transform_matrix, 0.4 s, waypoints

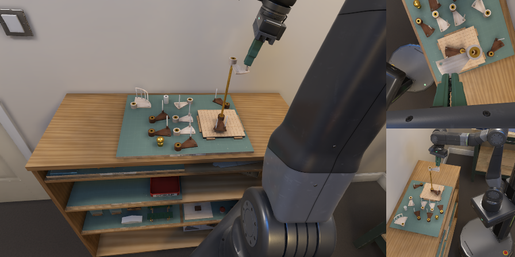R 351 -296 1157, 17 13 -98, 58 -82 -1, 3. Base. Camera 75 242 1409, 48 -57 -67, -72 -69 7
matrix: 0.799 0.577 0.168 0.351 0.563 -0.817 0.126 -0.296 0.210 -0.006 -0.978 1.157; gripper: 0.003
base: 0.000 0.000 0.000

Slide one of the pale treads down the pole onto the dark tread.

matrix: 0.799 0.577 0.168 0.351 0.563 -0.817 0.126 -0.297 0.210 -0.006 -0.978 1.003; gripper: 0.000
